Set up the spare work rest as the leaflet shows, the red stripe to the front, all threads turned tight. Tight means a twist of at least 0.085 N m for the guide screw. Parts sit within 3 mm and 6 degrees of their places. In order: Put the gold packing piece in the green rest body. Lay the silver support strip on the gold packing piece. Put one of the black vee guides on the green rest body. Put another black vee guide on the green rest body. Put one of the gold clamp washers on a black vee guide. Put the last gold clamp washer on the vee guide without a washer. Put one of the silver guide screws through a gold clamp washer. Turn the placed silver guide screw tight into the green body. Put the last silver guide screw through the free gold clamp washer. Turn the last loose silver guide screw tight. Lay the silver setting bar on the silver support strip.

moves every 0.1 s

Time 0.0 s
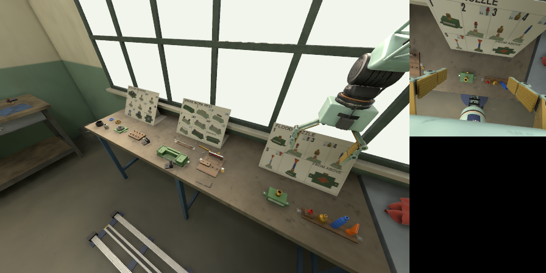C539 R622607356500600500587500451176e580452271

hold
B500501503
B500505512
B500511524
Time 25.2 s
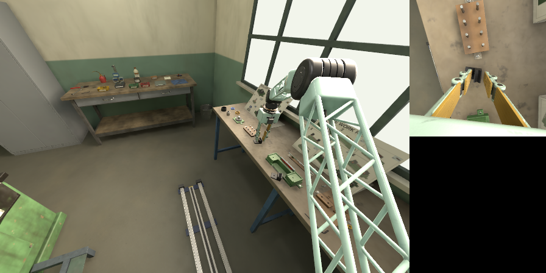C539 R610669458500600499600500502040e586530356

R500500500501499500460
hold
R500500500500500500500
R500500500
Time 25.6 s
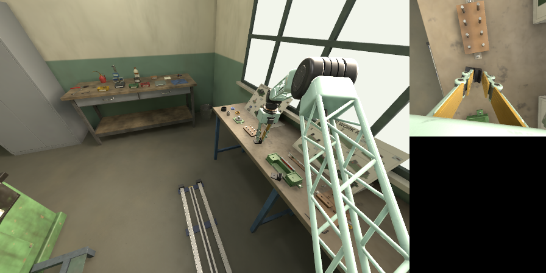C539 R610669458500600500600500503022e586530356

hold
hold
hold
hold
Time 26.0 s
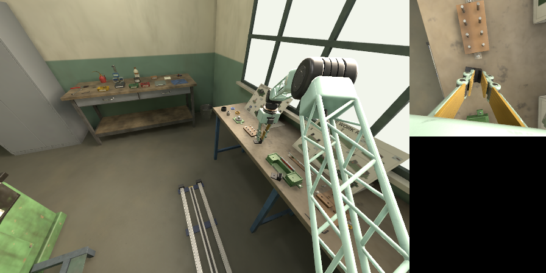C539 R610669458500600500600500503021e586530356

R500493500
R501485497
R504475483500497500500
R509470466500494500500
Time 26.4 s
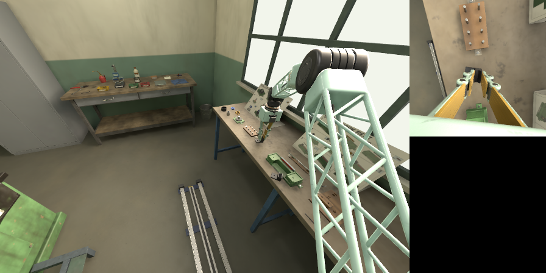C539 R611662452501600500600499506021e586524353

R512470452500492501500
R514474446499491501500
R515481443497490501500
R514486442496490501500
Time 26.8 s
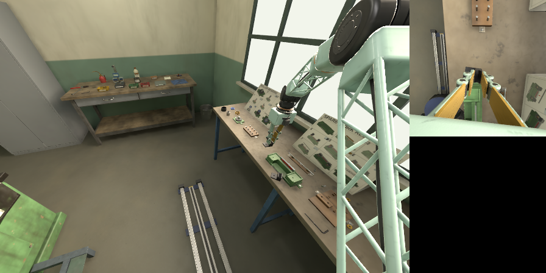C539 R617653429500600503598499520021e588501337

R514493446496491500500
R512498453497492500500
R509503466497494500500
R506506478497496500500
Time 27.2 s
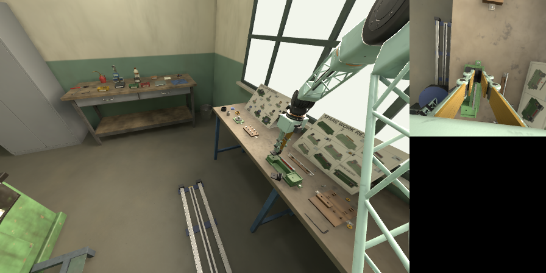C539 R622653411500600502595499530021e591490326

R503504490
hold
hold
hold
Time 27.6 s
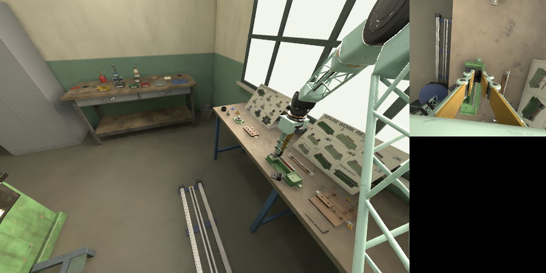C539 R622653409500600500595500531021e592491326

hold
hold
R500506500
R500512500
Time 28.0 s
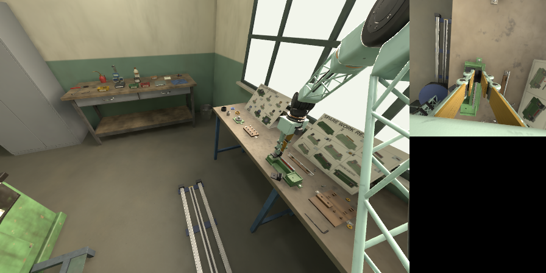C539 R622655409500600500595500531021e592491327

R500514500
R500510500
R500505500
hold
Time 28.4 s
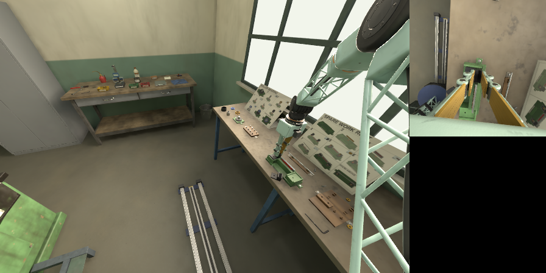C539 R622659409500600500595500531021e593494329

hold
R501500500500500500512
hold
hold
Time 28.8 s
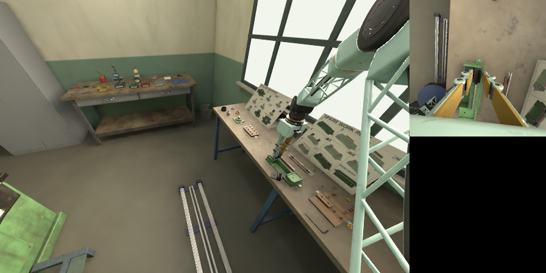C539 R622659409500600500595500531033e593494329

hold
hold
hold
R500492500
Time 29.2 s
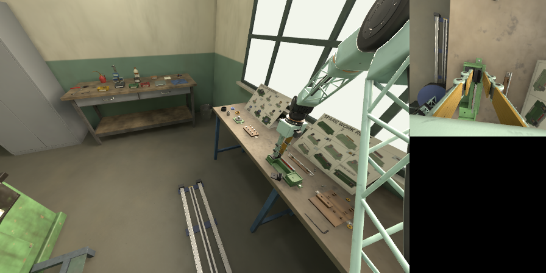C539 R622659409500600500595500531033e593494329

R499484497500502500497
R496483482500513500500
R492489466500525500500
R490494455500533501500
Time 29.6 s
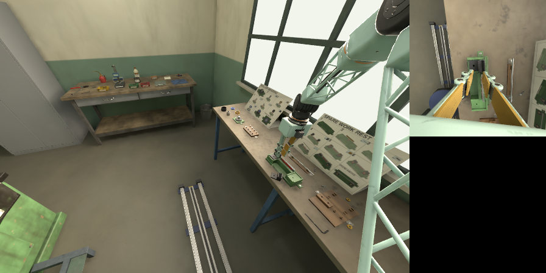C539 R620653399500600501600499506030e591486322

R489498451499537501500
R490503453499535501500
R490506459498531501500
R493507470498522501500
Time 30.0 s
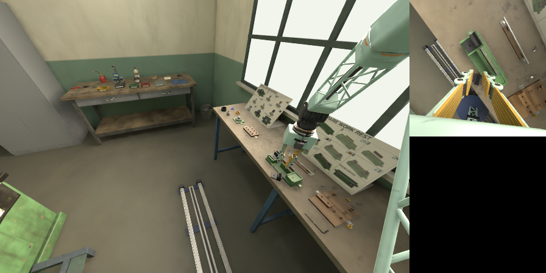C539 R616655380500600502590501456030e590477312

R496508482498513501500
R498504491498507500500
R499501497498502500500
R499500500
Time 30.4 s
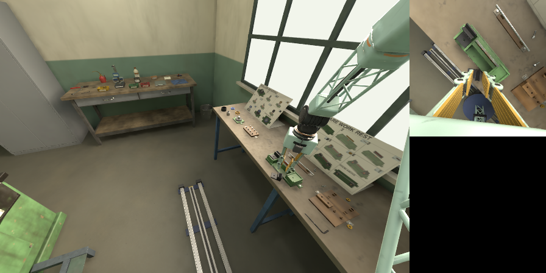C539 R615656377500600501586500449030e590476311

hold
hold
hold
hold
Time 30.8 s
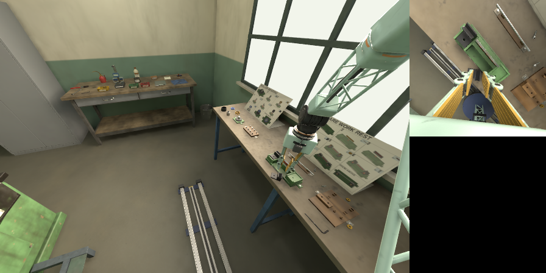C539 R615656377500600500586500449030e589477311

R498498496
R495498491
R495510491
R496525494
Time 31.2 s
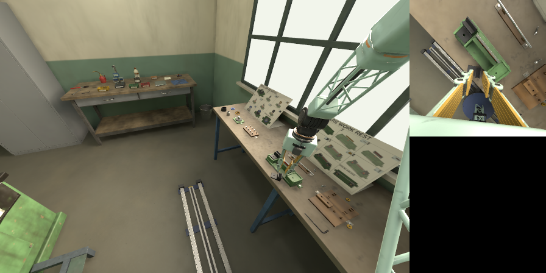C539 R613659374500600501586500449030e589476311

R499528498
R499520499
R500515500500501500500
R500513500
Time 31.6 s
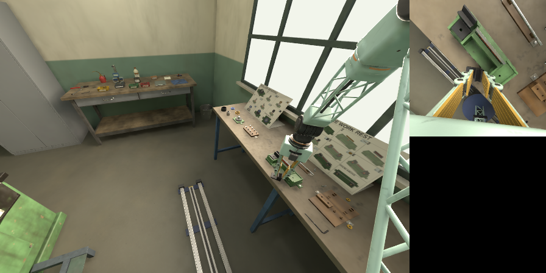C539 R613668373500600500586500448030e591482317

R500508500
hold
hold
hold
